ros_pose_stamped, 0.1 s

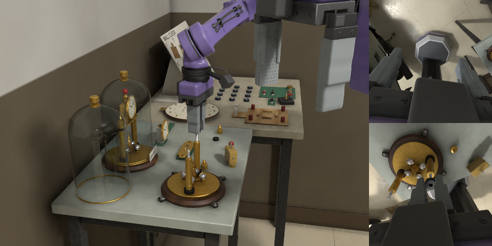R 392 -381 155, 0 -1 -100, -81 -59 0, 18. L 531 125 414, 0 0 -100, 0 -100 0, 94. Base. Camera 836 473 551, -40 -84 -37, -90 44 -2
right_pose: {position: {x: 0.3921, y: -0.3808, z: 0.1548}, orientation: {x: 0.890, y: -0.455, z: 0.002, w: 0.002}}
right_gripper: {position: 0.0177}
left_pose: {position: {x: 0.5312, y: 0.1249, z: 0.4142}, orientation: {x: -1.000, y: 0.000, z: 0.000, w: 0.000}}
left_gripper: {position: 0.0940}
base: {forward: 0.0000, left: 0.0000, turn_left: 0.000}

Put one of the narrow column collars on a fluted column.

right_pose: {position: {x: 0.3920, y: -0.3807, z: 0.1533}, orientation: {x: 0.890, y: -0.455, z: 0.002, w: 0.002}}
right_gripper: {position: 0.0000}
left_pose: {position: {x: 0.5311, y: 0.1253, z: 0.4141}, orientation: {x: -1.000, y: 0.000, z: 0.000, w: 0.000}}
base: {forward: 0.0001, left: 0.0000, turn_left: 0.000}
